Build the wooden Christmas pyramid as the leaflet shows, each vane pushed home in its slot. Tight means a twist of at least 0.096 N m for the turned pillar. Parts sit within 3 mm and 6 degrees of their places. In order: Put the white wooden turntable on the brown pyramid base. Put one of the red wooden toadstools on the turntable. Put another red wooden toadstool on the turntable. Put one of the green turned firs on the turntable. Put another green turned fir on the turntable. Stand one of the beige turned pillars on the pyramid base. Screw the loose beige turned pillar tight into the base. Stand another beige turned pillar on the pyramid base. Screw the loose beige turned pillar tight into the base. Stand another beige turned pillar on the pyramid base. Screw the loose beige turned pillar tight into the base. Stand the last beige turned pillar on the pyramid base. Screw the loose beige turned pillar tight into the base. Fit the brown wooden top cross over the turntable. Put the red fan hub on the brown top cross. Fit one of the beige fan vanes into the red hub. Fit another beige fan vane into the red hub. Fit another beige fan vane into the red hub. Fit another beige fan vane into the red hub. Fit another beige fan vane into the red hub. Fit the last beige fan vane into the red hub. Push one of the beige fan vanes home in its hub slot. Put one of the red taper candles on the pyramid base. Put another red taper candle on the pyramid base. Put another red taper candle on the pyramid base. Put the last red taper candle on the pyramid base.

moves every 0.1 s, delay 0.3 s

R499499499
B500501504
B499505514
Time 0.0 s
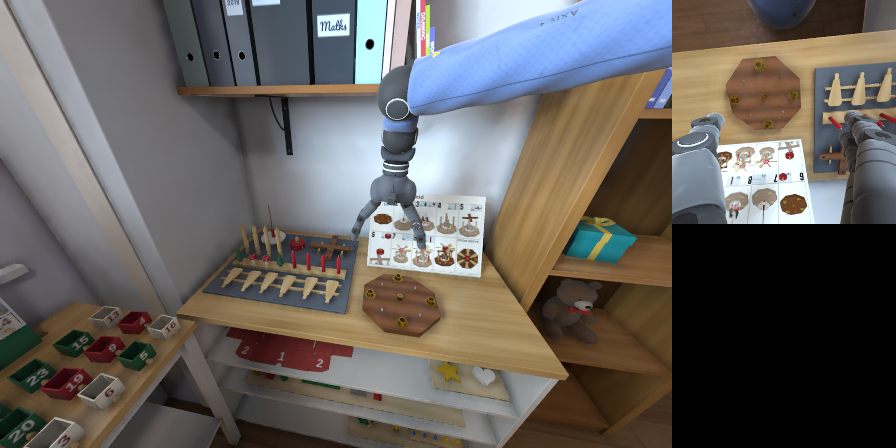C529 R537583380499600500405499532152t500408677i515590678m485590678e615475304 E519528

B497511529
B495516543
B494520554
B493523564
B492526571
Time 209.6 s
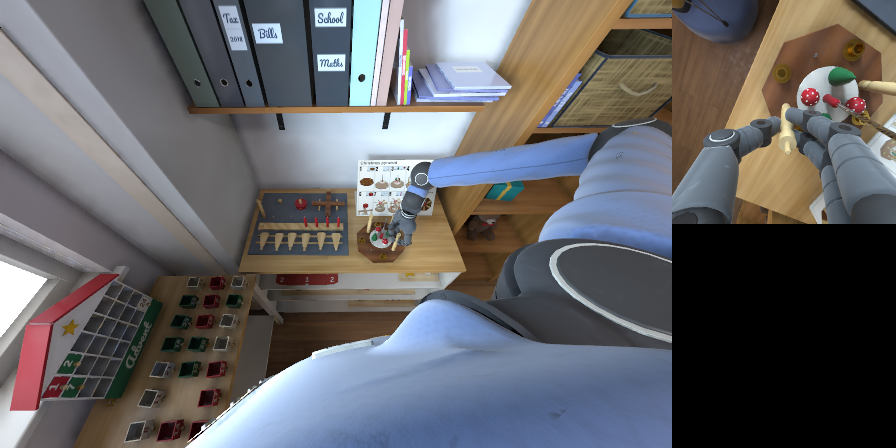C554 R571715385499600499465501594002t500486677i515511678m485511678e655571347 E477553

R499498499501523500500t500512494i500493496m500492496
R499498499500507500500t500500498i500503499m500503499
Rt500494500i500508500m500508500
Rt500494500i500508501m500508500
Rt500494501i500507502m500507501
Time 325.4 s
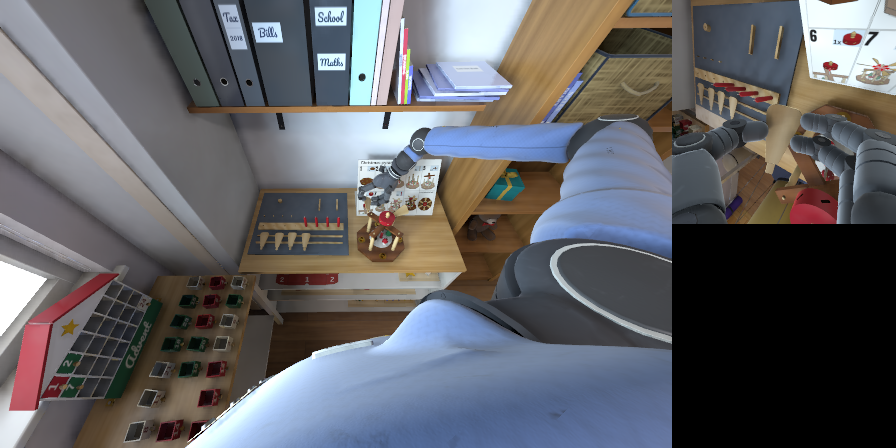C554 R541694426451587501587548513031t500470659i515528660m485519660e648572353 E477553

R520501500504498508500
R510500494503498505500
R503498491502499502500
hold
hold
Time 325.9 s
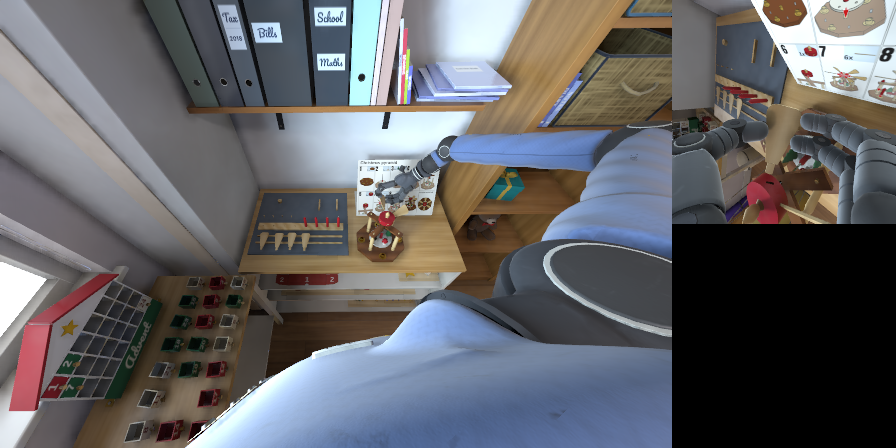C554 R557696430437577502577562516031t500470659i515528660m485519660e657571344 E477553

hold
R499499498
hold
hold
hold
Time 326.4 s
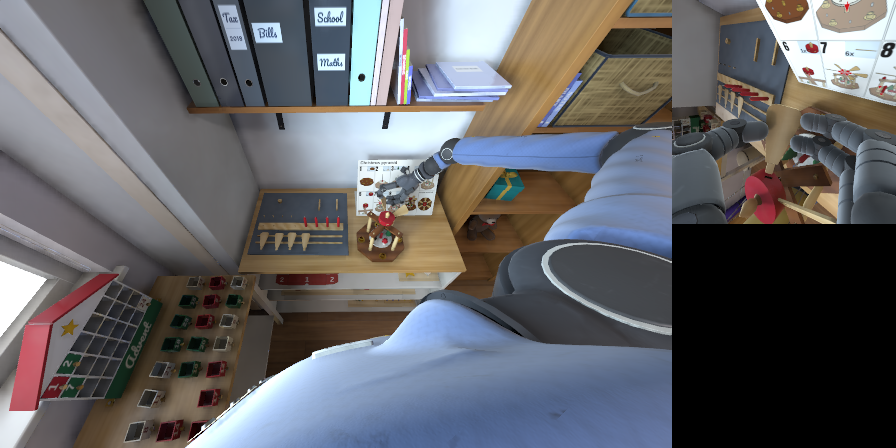C554 R558695428436577502576563517031t500470659i515528660m485519660e659571342 E477553

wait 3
R499499497
R499499495
R500499495
R500498496
R499498496
hold
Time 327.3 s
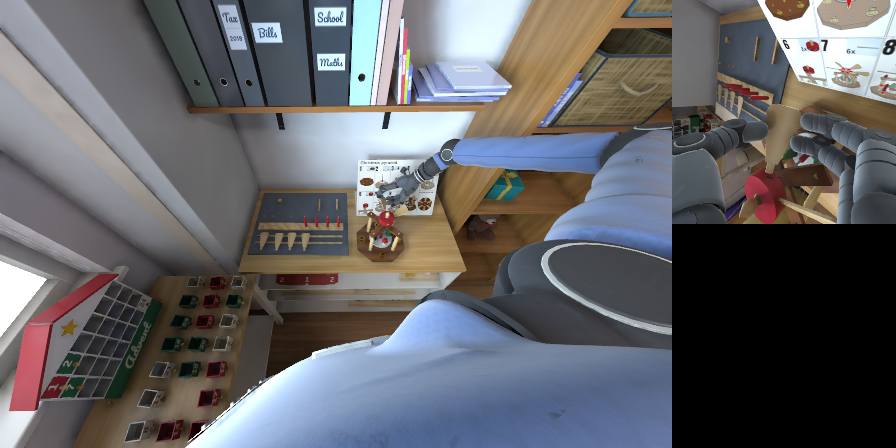C554 R557696427436577502576563517031t500470659i515528660m485519660e659571342 E477553

R500498497
R500498497
R499498496
hold
R500498497
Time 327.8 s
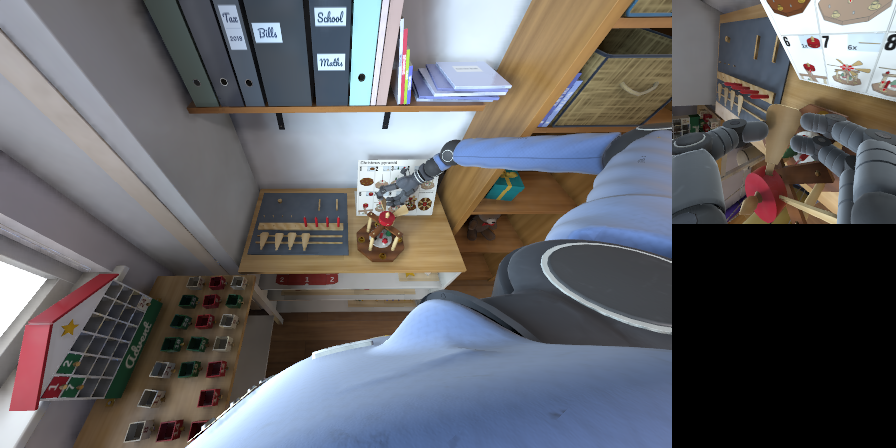C554 R558696426436577502576563517031t500470659i515528660m485519660e660571341 E477553

R500498497501499500500
R499498496
R499498496
R499498496501500499500
R499497496
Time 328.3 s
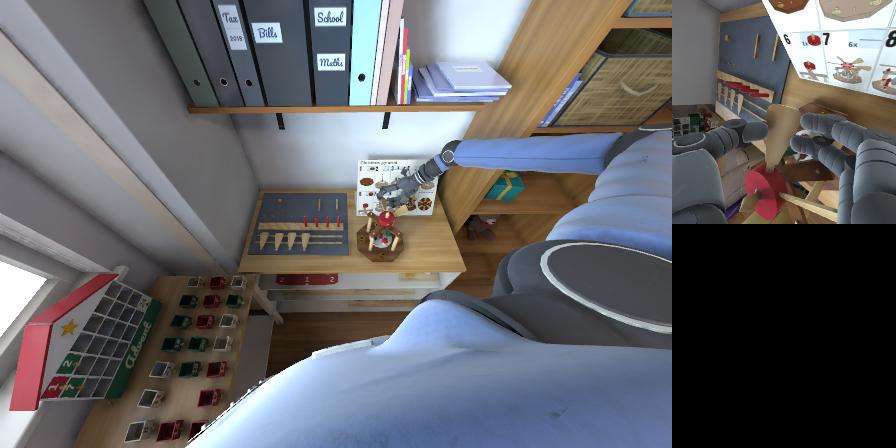C554 R558696425436577502576563517031t500470659i515528660m485519660e660570340 E477553

R499497495502500499500
R499497494502500499500
R498496494502500499500
R497496494502500499500
R497497494502499500500
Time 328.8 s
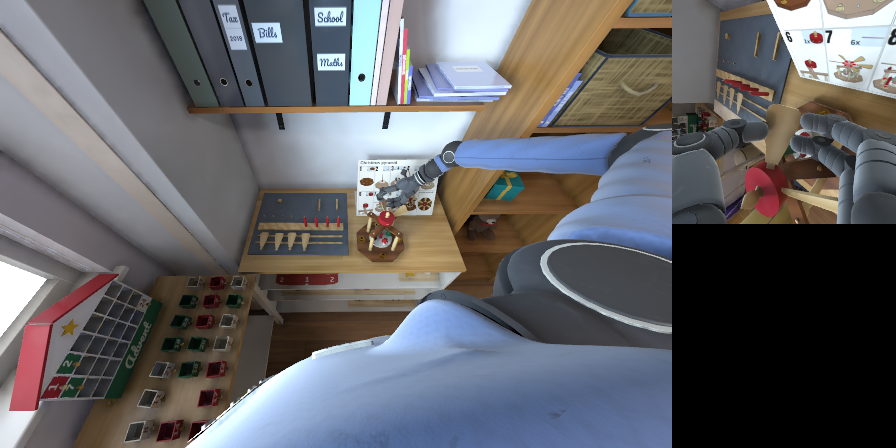C554 R557695424437578503577561519031t500470659i515528660m485519660e661570339 E477553

R498498494502499500500
R499498494
R499498495
R499498499
hold
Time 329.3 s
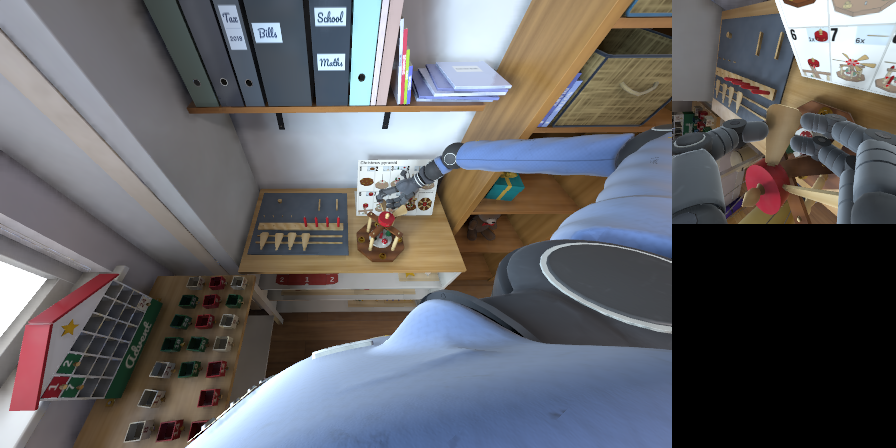C554 R556695421438578506577560522031t500470659i515528660m485519660e663569338 E477553

hold
hold
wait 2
R500499498500501500500
R502498498499504499500
R504498498498507499500
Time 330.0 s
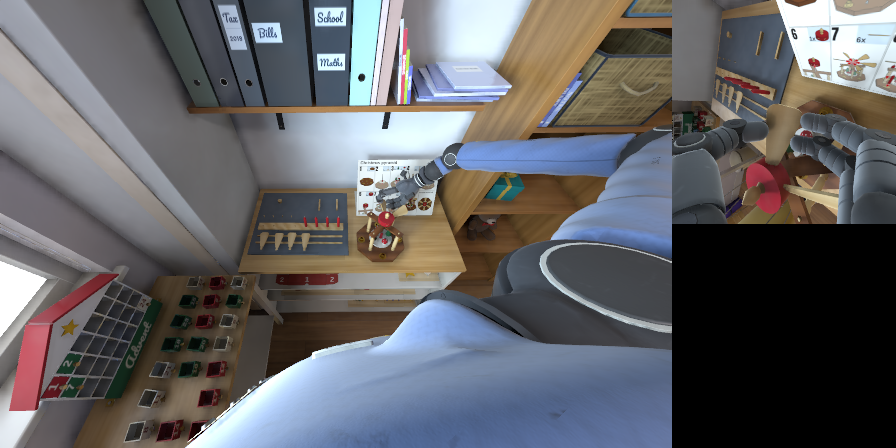C554 R556694421438578506577560522031t500470659i515528660m485519660e663569337 E477553

R508498497498513500500
R513499495499518500500
R517498492500523500500
R519497490501527500500
R519497488501530500500
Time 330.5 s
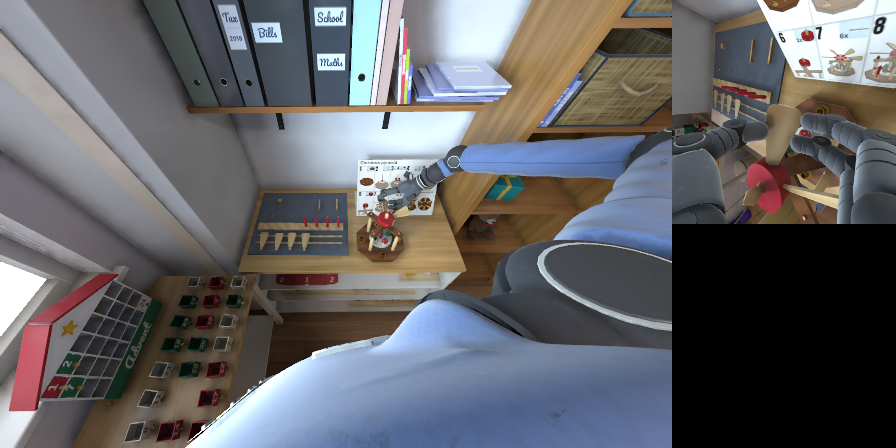C554 R559695421440579512580560509031t500470659i515528660m485519660e665568334 E477553

R518498486500531500500
R516498484500531500500
R514498483501529500500
R511498483501526500500
R508499484500522500500
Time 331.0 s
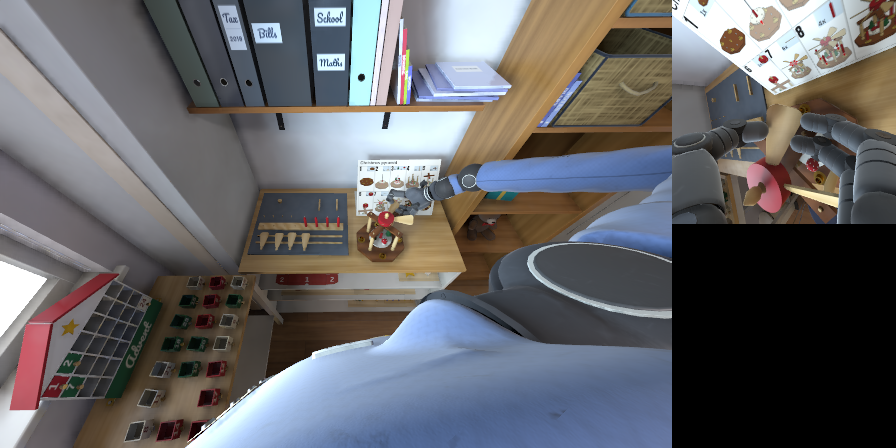C554 R570695417453579540574559469031t500470659i515528660m485519660e673562323 E477553

R505499488500517500500
R503498492501511500500t500504498m500497499
R500498495500505500500t500502500i500499500m500499500
R500498497500502500500t500499500i500501500m500501500
Rt500498500i500502500m500502500
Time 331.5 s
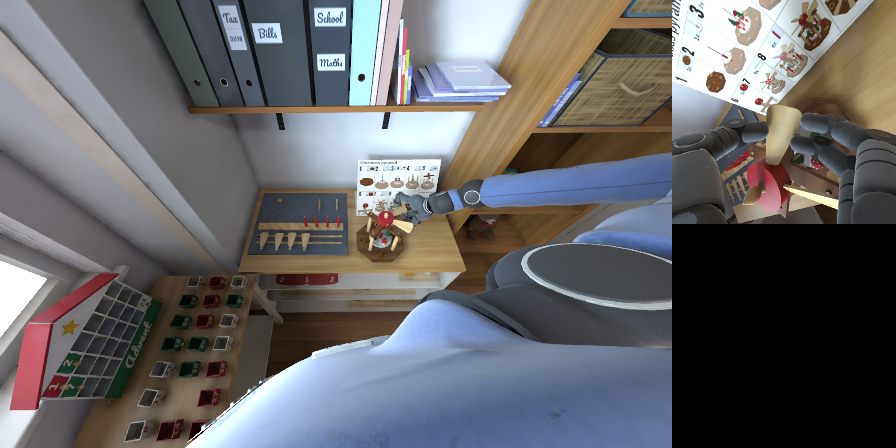C554 R575695411472579555557560443031t500470659i515528660m485519660e676560318 E477553

Rt500496500i500504500m500504500
Rt500495500i500505500m500505500
Rt500497500i500503500m500511500
R499499499t500500499i500499500
R500498499t500499499i500501500m500509500
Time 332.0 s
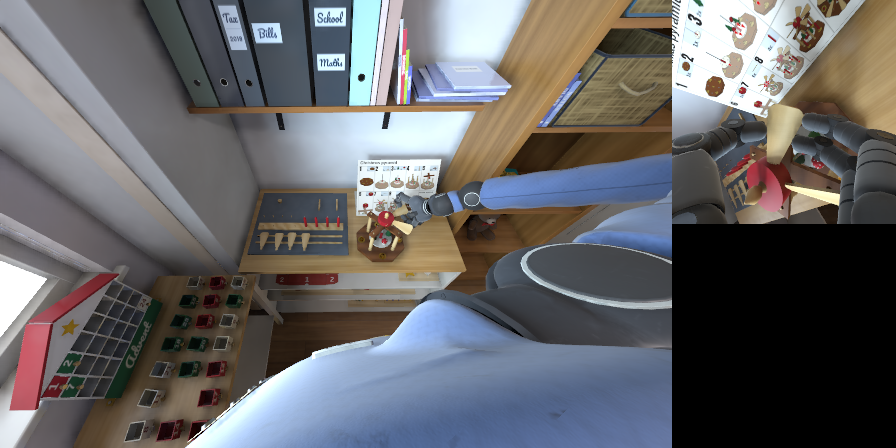C554 R576694410474579556555560442037t500467659i515531660m485522660e676560318 E477553

R506494499
R511489499500499499500t500499500
R508488499499496498500
R500488499497492496500
R484482501496488492500
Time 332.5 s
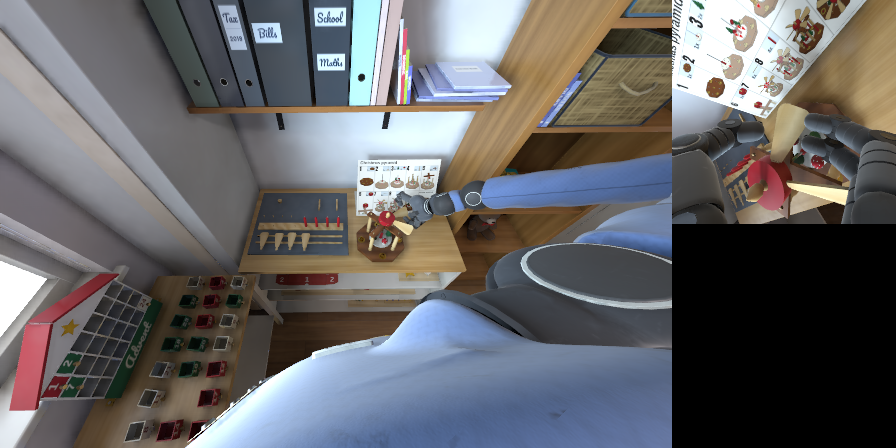C554 R577693410474579556555560442046t500465658i515533660m485533661e676560317 E477553

R469474503495486489500
R454468503495486488500
R444466503495487487500e474517544
R439470503495488487500e463518556
R436474503495488487500
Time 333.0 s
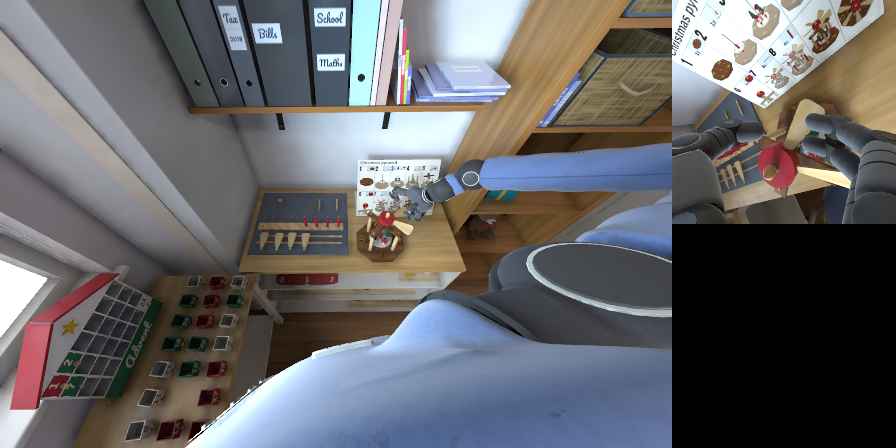C554 R570684411475585546572549450047t500465659i515534660m485534661e676558319 E477553

R438483502494489488500
R441492500494491489500
R442498498494491490500
R441504498493491490500e434513555
R439510497493492491500e430513551
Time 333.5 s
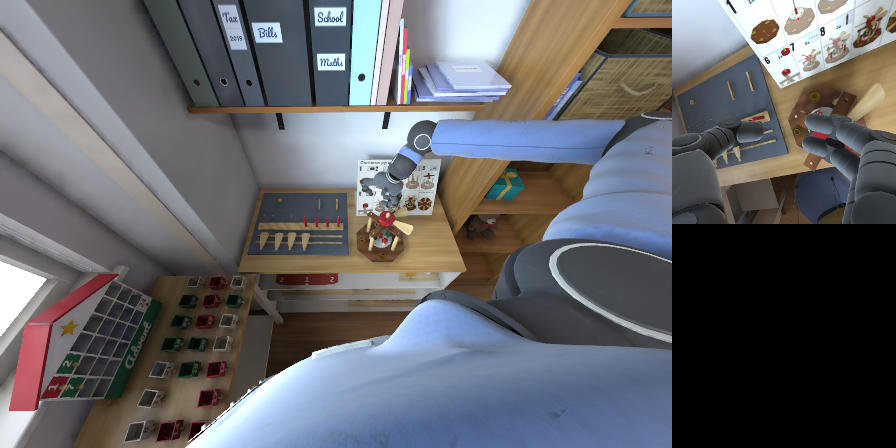C554 R541673411484593534589528464047t500465659i515534660m485534661e657567345 E477553

R436514496494493493500e427514545
R435518494494494494500e427513539
R434520492494495495500e425498537
R435522491495496497500e423479535
R439525493496496498500e428484527
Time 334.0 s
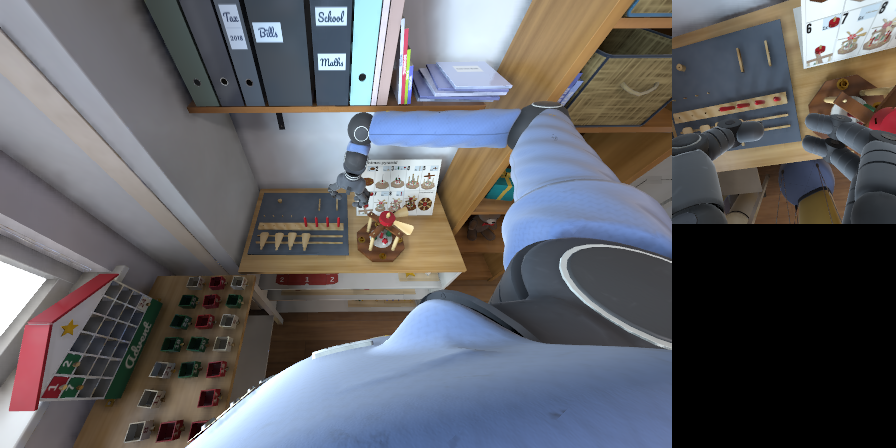C554 R510679410494598521596511476047t500465659i515534660m485534661e622575372 E477553

R443531493496495498500e434503518
R449541492495492498500
R457549493495489499500
R468554495496486499500
R477556495496485499500
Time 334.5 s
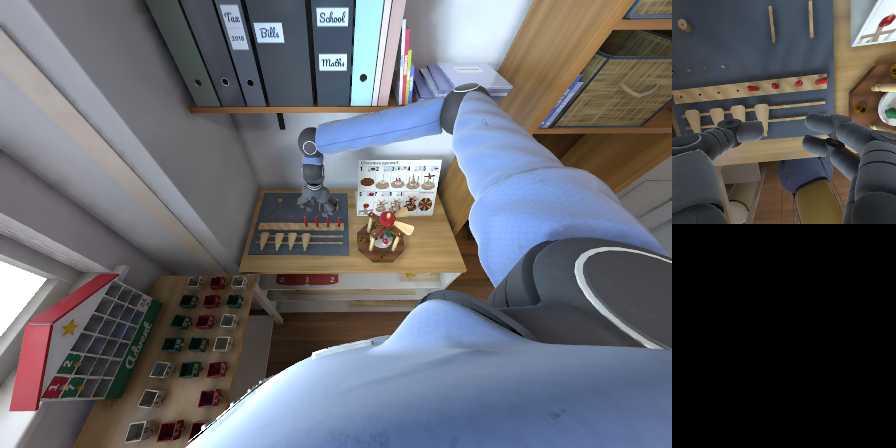C554 R479694407499599511599503484047t500465659i515534660m485534661e583572389 E477553

R485551496497485500500
R492544497497486501500e487532492
R498536498498489501500e492526493
R500529498499491500500e492520494
R500519499500495500500e494512496
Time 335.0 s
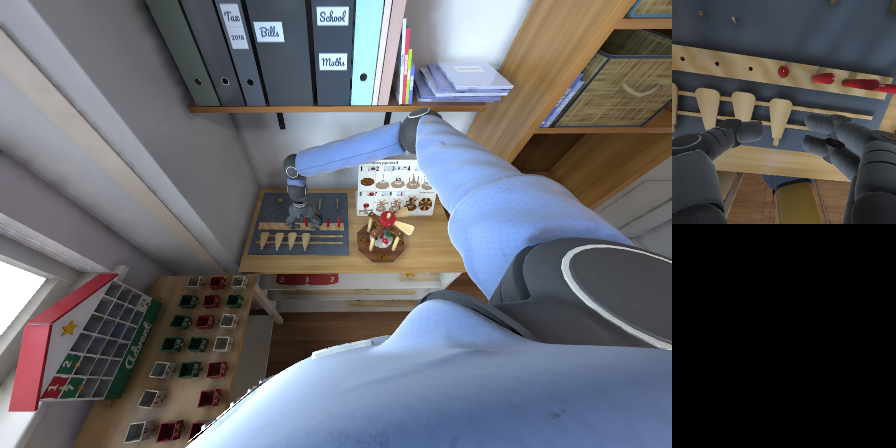C554 R465722405500600503600500509047t500465659i515534660m485534661e561587388 E477553

R500512499
R500505499
hold
hold
hold
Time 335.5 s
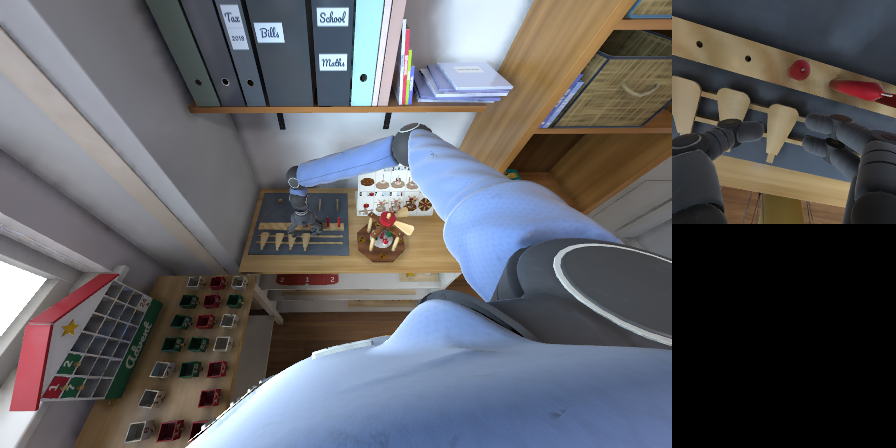C554 R464735405500600500598500519047t500465659i515534660m485534661e557596386 E477553

R499502499
R499506499500500501500
R500509499
R500508499
R500507499
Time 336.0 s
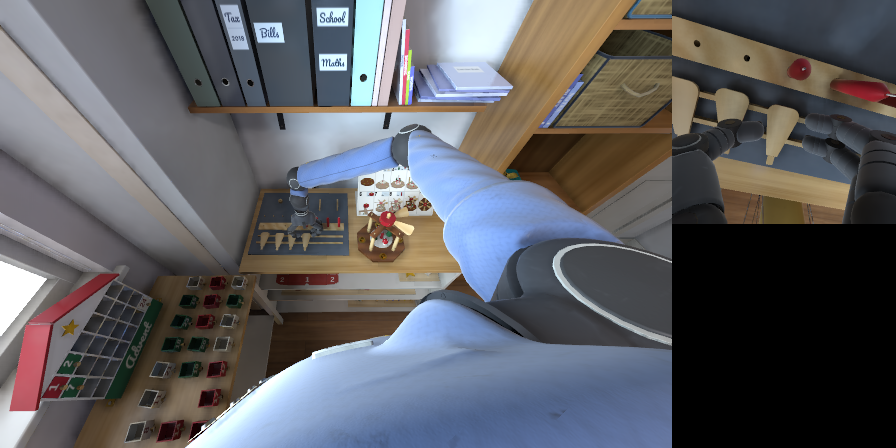C554 R464736405500600500598500519047t500465659i515534660m485534661e557597386 E477553

R499506499
R499504499
Rt500503500i500496500m500497500
Rt500504500i500495500m500496500
Ri500495500m500494500
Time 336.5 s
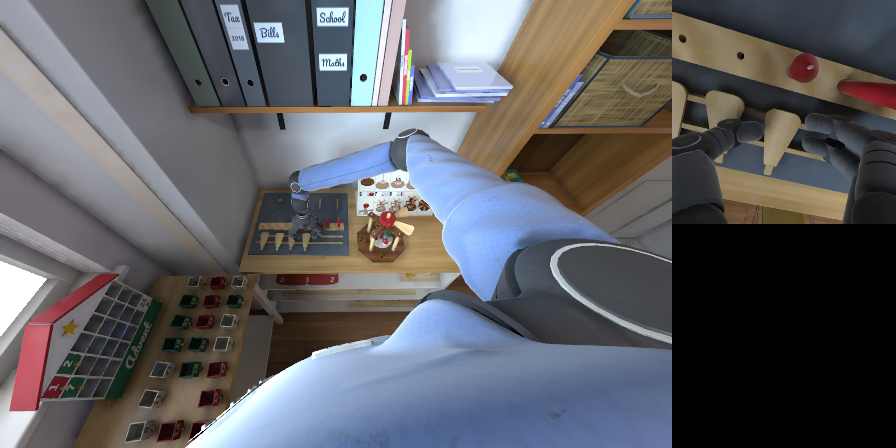C554 R464740405499600500598501519047t500465659i515534660m485534661e556599385 E477553

Rt500506500i500495500m500495500
Ri500495500m500494500
Rt500499500i500500499m500494500
Rm500495500
Rm500494500
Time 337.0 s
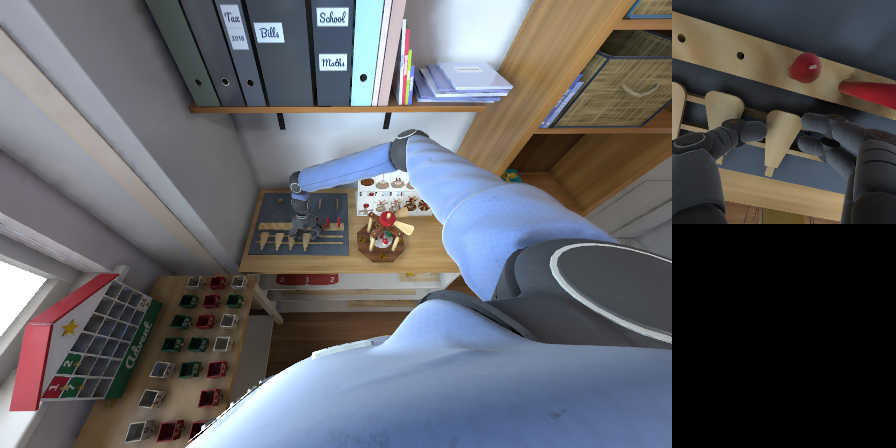C554 R464741405499600500598501519037t500469659i515529660m485528660e556600385 E477553

Ri500500501m500495500
Rt500502500i500500501m500499500
Rt500504499i500499500m500499499
Rt500505498i500498499
Rt500505498i500497499m500497498
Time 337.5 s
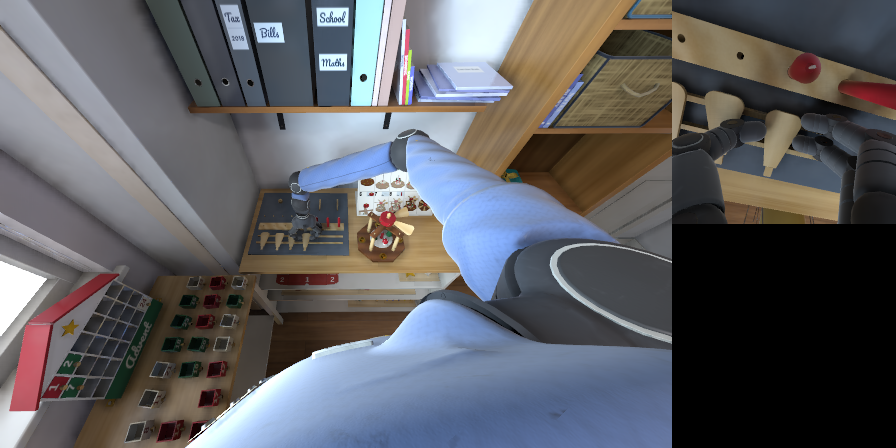C554 R464741405499600500598501519035t500467659i515529660m485521661e556600385 E477553

Rt500504499
hold
hold
R500499499
R500496499
R500492499
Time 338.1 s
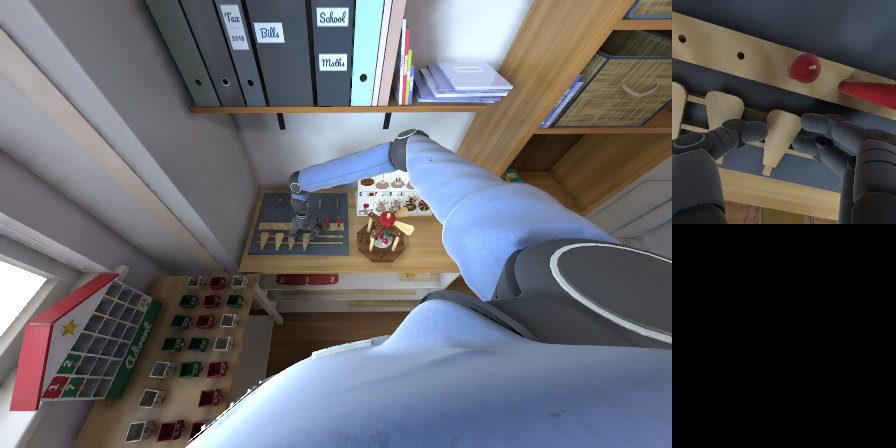C554 R464740405499600500598501519033t500470658i515528659m485521660e556600385 E477553

R500487499500500501500
R500483499500501502500
R503473500500502503500
R508463502501503505500
R519455506501504508500
R531453511501503510500
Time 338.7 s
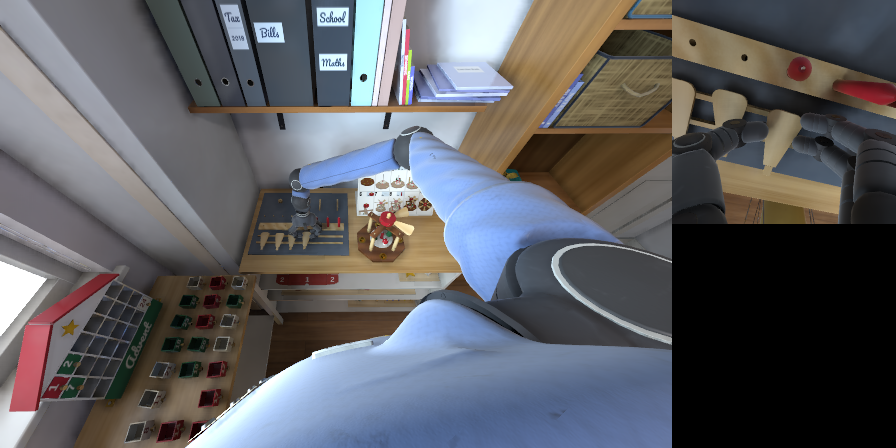C554 R464736405497600500598502519033t500470658i515528660m485521660e559597385 E477553

R544459517501502511500
R553468520501500511500
R559476522502499510500
R560481521502499510500e572483475
R561484519501498510500
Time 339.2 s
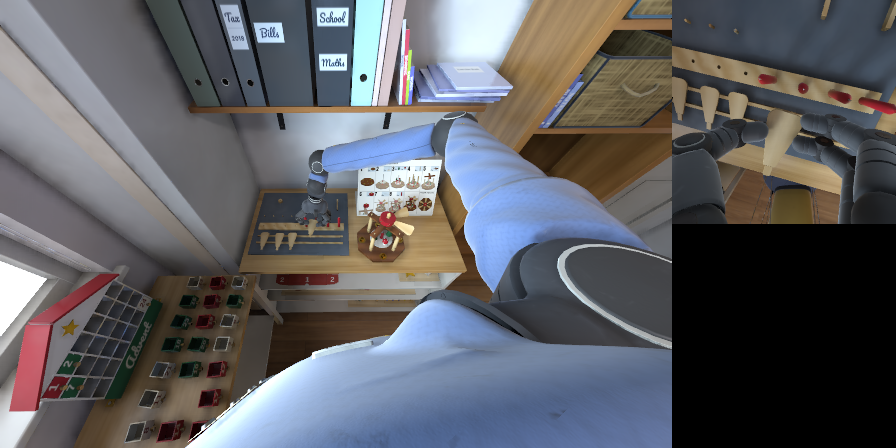C554 R476715410483599504598516514033t500470658i515528660m485521660e587586385 E477553

R562484519500498510500
R563485517500499510500
R563485516499499510500
R563485514499499510500
R562486513499500510500
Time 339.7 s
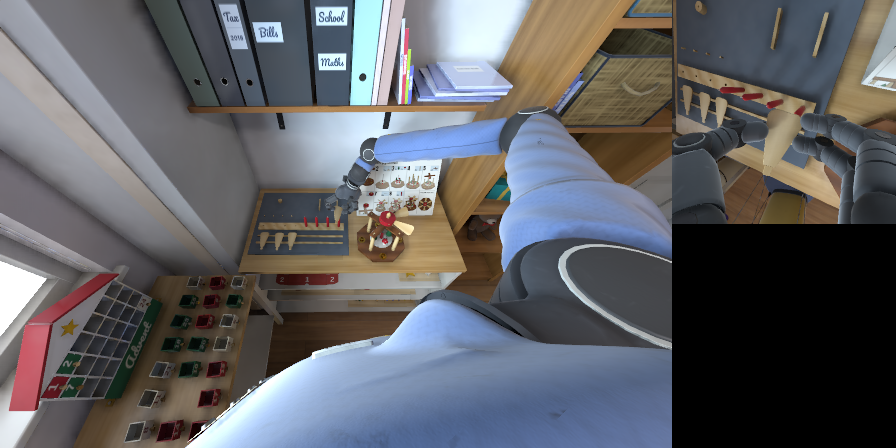C554 R507705421466594505593533517033t500470658i515528660m485521660e624578371 E477553

R559487511499500509500
R553488509499500508500e527490476
R546490506499500508500e522491479
R537491503500500509500e519495480
R527493500502499509500
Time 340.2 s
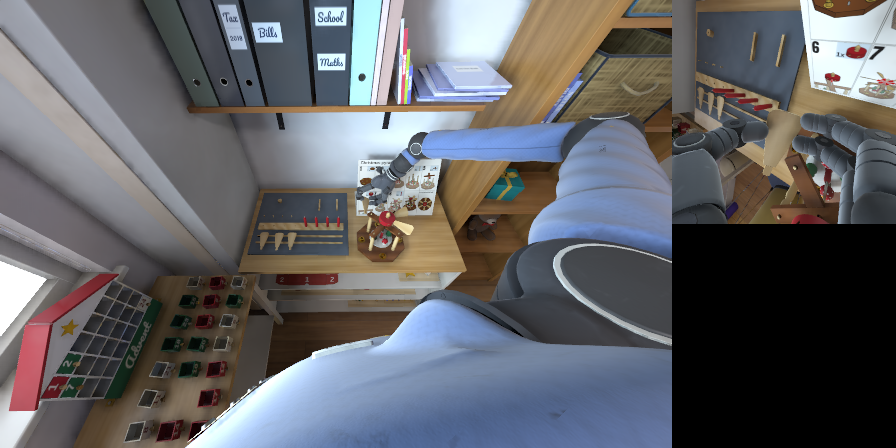C554 R539697429450586504586549518033t500470658i515528660m485521660e648572354 E477553

R518496497504499509500
R508498494503500506500
R502499491
R498498493
hold
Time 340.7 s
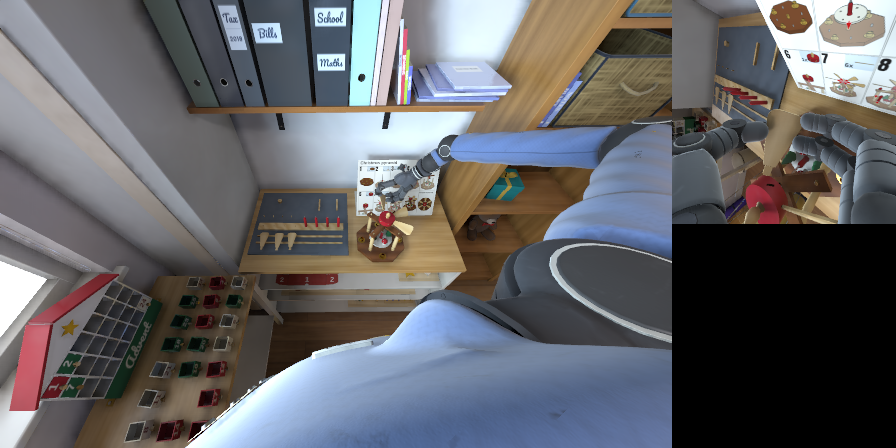C554 R557694431437577505577561520033t500470658i515528660m485521660e658569343 E477553

hold
hold
hold
hold
hold
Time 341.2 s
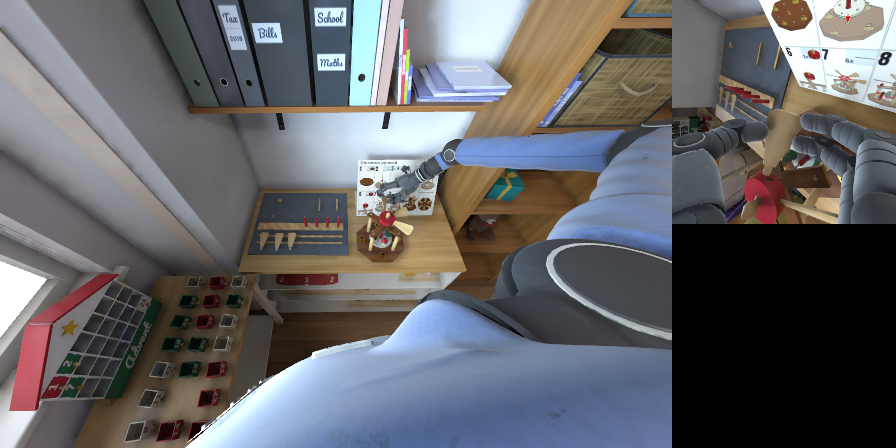C554 R558694429435576506575563520033t500470658i515528660m485521660e660569341 E477553

hold
hold
R499499498502497501500
R499500497503495501500
hold
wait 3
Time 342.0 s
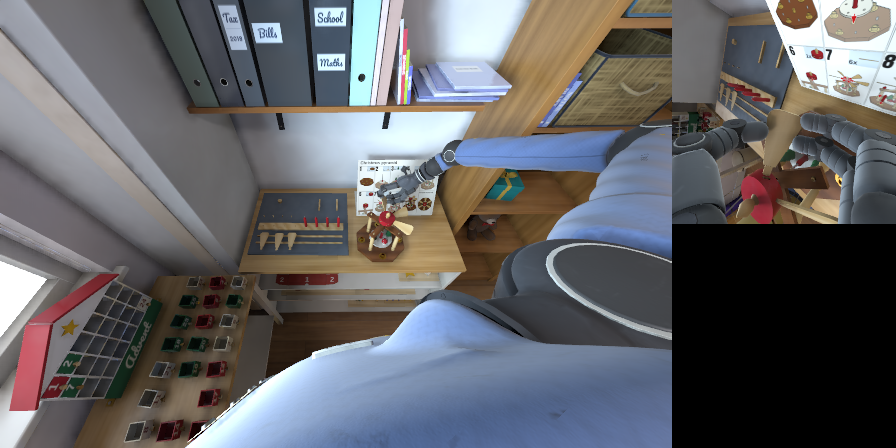C554 R558694428434575505574563525033t500470658i515528660m485521660e660569341 E477553

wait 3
R500499499
R500499498
R500499497
R500499496
hold
R499498497
R499498497
R499498497
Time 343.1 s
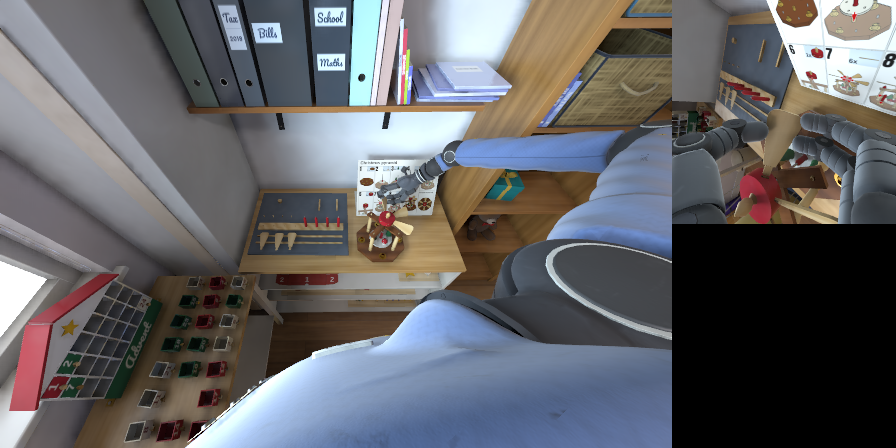C554 R558695428435575505574563525033t500470658i515528660m485521660e660569341 E477553

R500498496
hold
R499498496
hold
R499498496501499500500
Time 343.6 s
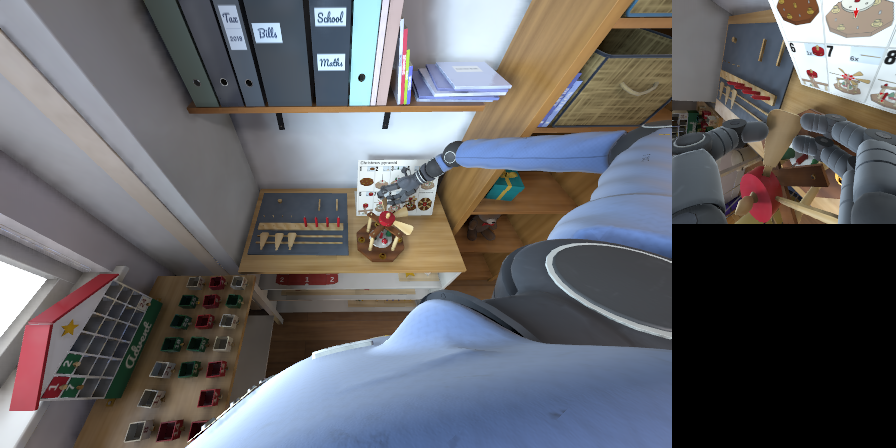C554 R558695427435575505574563525033t500470658i515528660m485521660e660569340 E477553

R499498496
R499498495500500499500
R498498495500500498500
R498498495501500497500
R498498494501500497500
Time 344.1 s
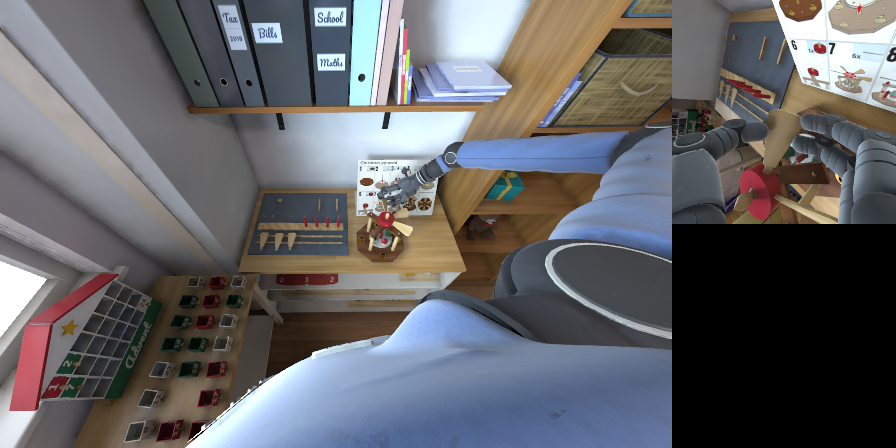C554 R558695426434575505574562526033t500470658i515528660m485521660e661568340 E477553

R497498494500500497500
R497498494500500497500
R497498494500500497500
R498498495
R498498496501500499500
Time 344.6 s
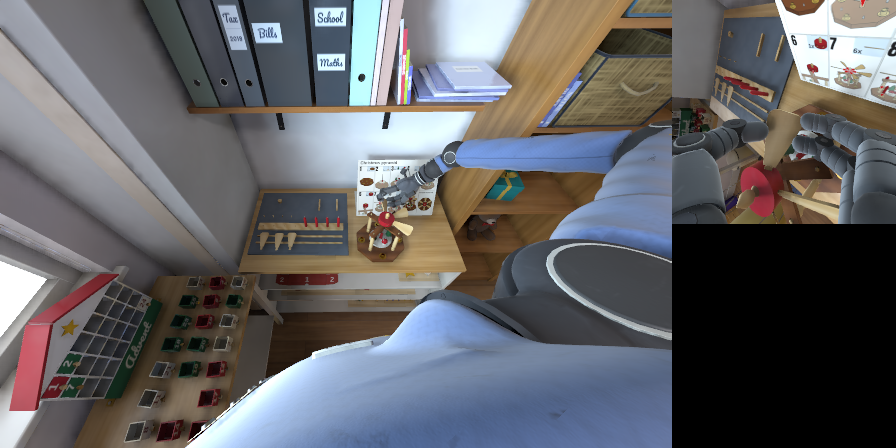C554 R557695424438578505577559526033t500470658i515528660m485522660e661568339 E477553

R499498496
R500498499500500500500m500498500
hold
hold
hold
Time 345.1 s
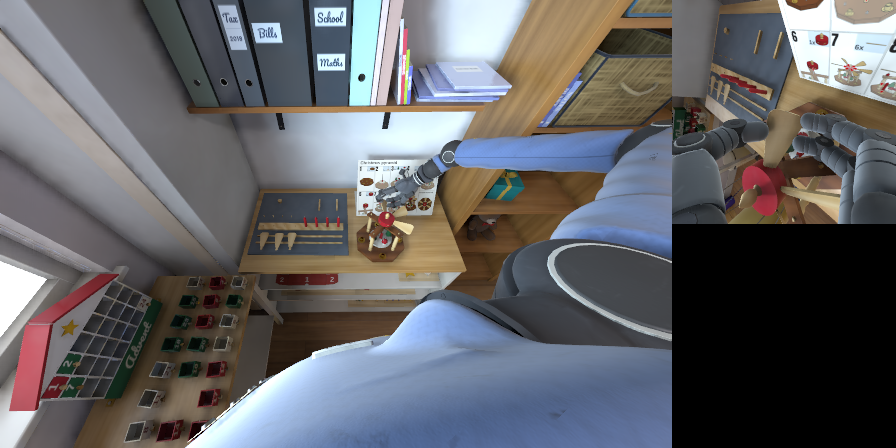C554 R557694422440580506578556526033t500470658i515528660m485522660e662567339 E477553

hold
hold
R501499499499503499500
R505498499499507498500
R510498498499513498500
R514498496500518499500
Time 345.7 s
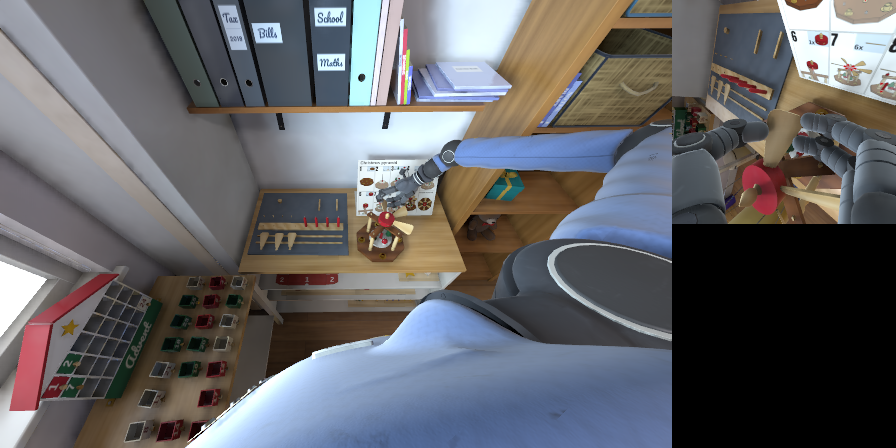C554 R557694423440580505578557525033t500470658i515529660m485522660e661567339 E477553

R518499492500523500500
R520498490501526500500
R520498488501529500500
R519498486501530500500
R518499483500529500500
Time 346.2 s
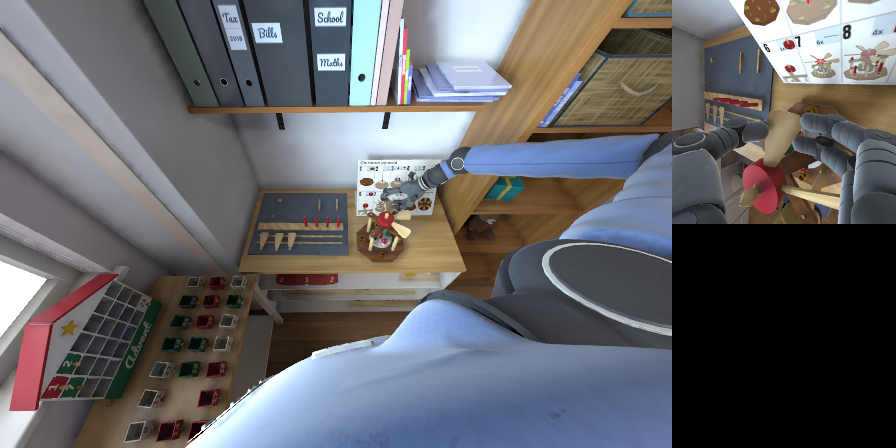C554 R564695421446581521583555499033t500470658i515529660m485522660e667565332 E477553

R515499482500527500500
R512498483501525500500
R509498485501521500500
R506498488500515499500
R503499491500510499500t500503499
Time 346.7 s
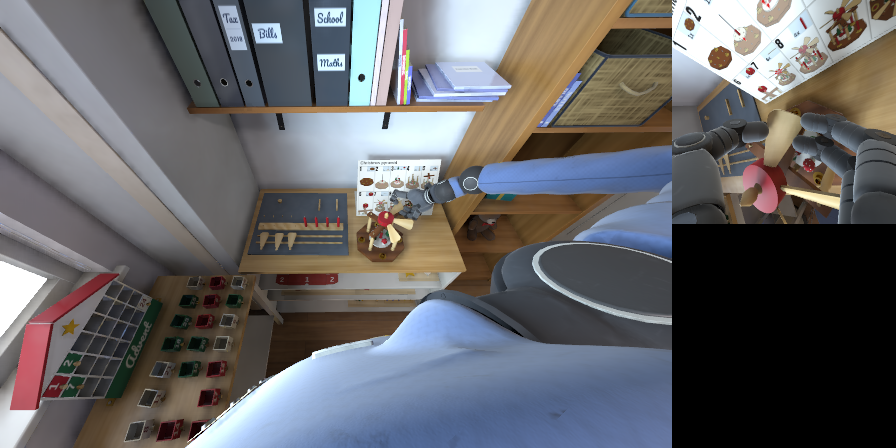C554 R574694415463581545572555458033t500470658i515529660m485522660e674561321 E477553

Rt500501500i500499500m500499500
Rt500499500i500501500m500501500
R500499499500500500500t500498500i500503500m500503500
Rt500496500i500504500m500504500
Rt500495500i500504500m500505500
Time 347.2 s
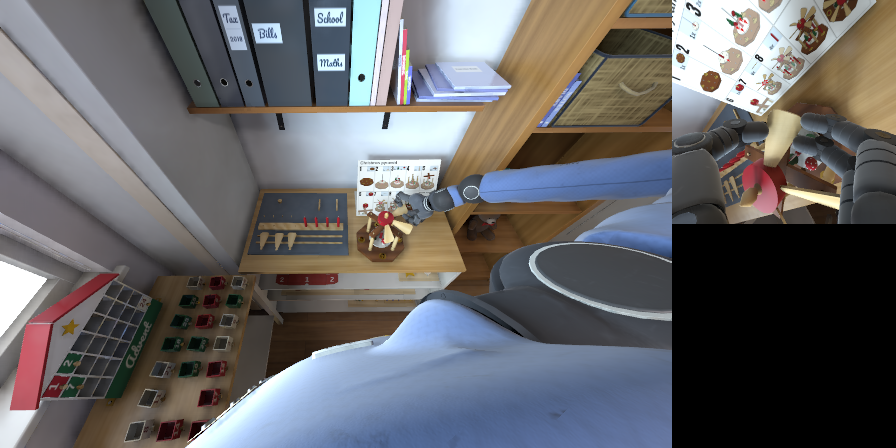C554 R577694411474581552562555444033t500470659i515529660m485522660e676560319 E477553

Rt500498500i500501500m500508500
hold
R500497499t500499500i500501500m500506500
R505493499
R510489499
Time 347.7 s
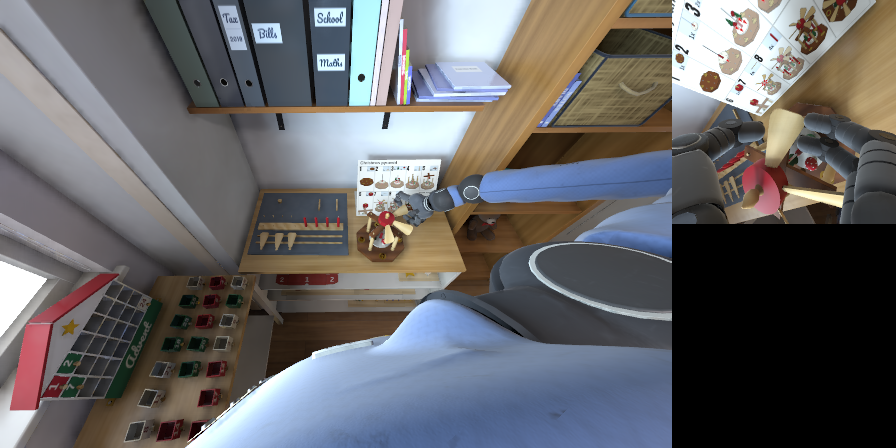C554 R577695411474581552562555444042t500466659i515533660m485527661e676560319 E477553

R505486500498498497500
R493483502496496493500
R474478505495492490500
R459473508495489488500
R446471508495487487500e470513548
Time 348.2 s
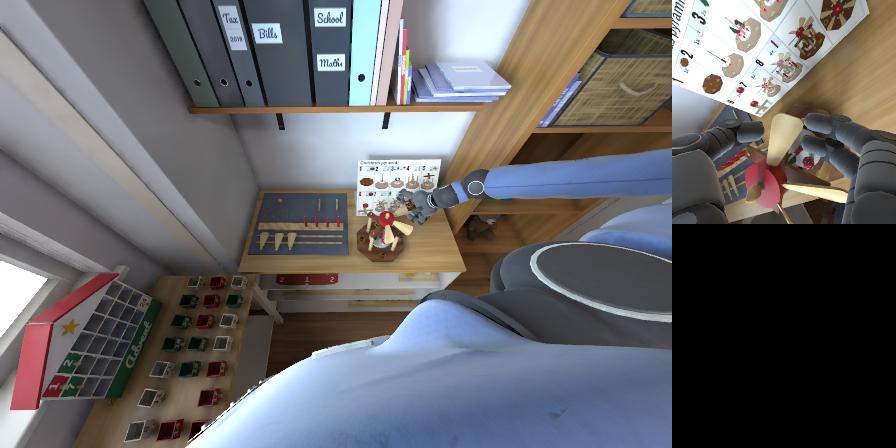C554 R579690412475583550564553445046t500465658i515533660m485533661e677558317 E477553

R438472506495485487500
R432475504495485488500
R431482502495485489500
R431489499495486491500e441511560
R431495496494487492500
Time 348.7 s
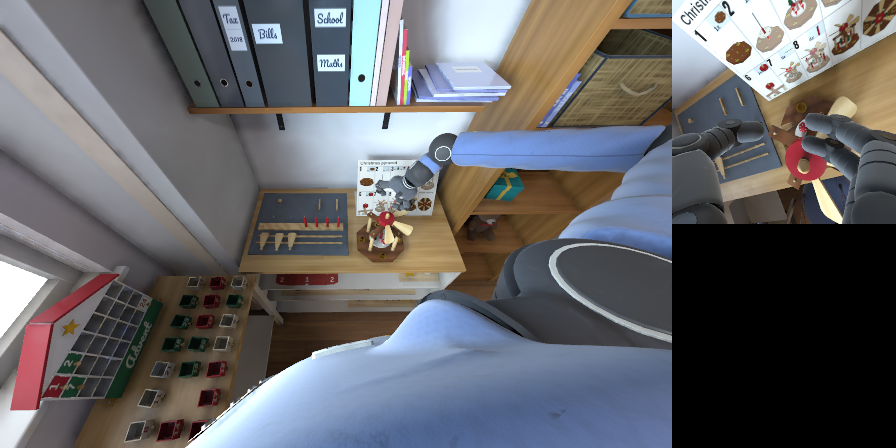C554 R555678415483591539584534458046t500465659i515533660m485533661e665563335 E477553

R431500494494488492500
R431505493495489493500
R432509492495490495500
R434511492495492496500e434511535
R435513491495493496500e431498534
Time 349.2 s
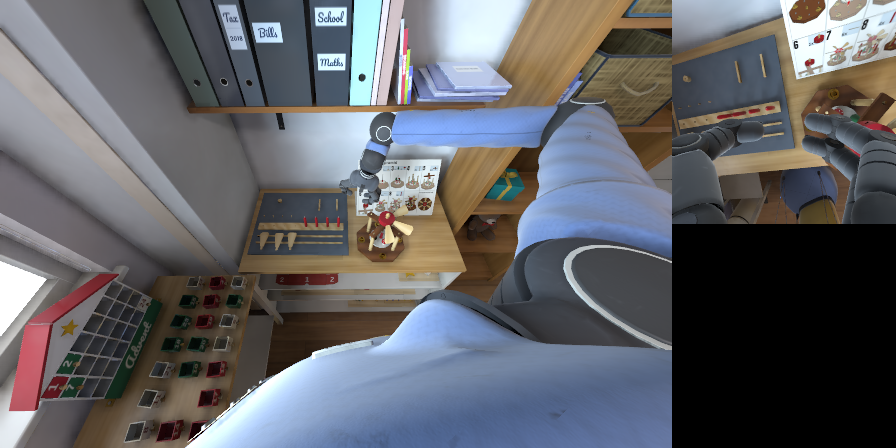C554 R520676413489596526596517477046t500465659i515533660m485533661e635569365 E477553

R435515491496493497500e428495530
R435518492497493497500
R437521492497493498500
R440527491496493498500
R444532493496493498500
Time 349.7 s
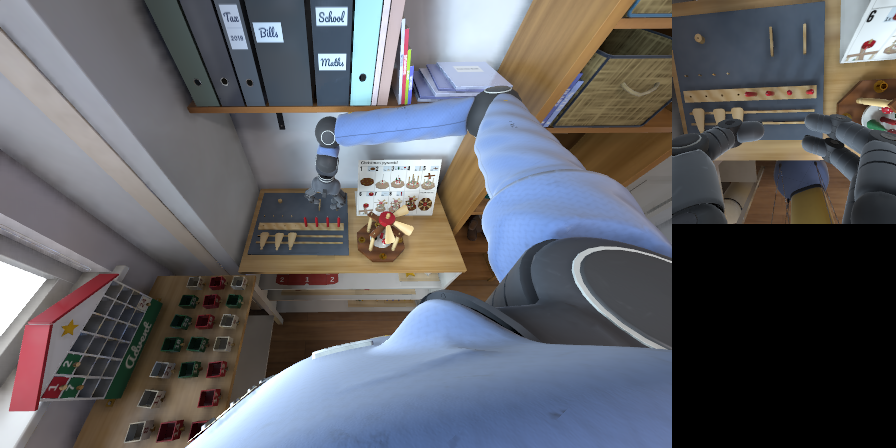C554 R486684409493598516599509490046t500465659i515533660m485533661e599572384 E477553

R449539493496493498500
R455546493497492498500
R464550495497491498500
R474552496497492499500e460527493
R484549498497493499500
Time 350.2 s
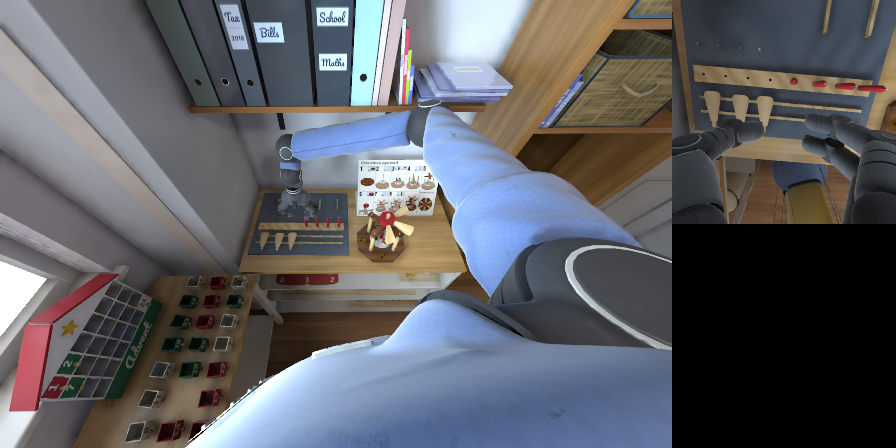C554 R457702406496600507600503503046t500465659i515533660m485533661e565582390 E477553

R491543498498493500500
R497534499499494500500
R500527499499496500500
R499518499500498500500
R500512498
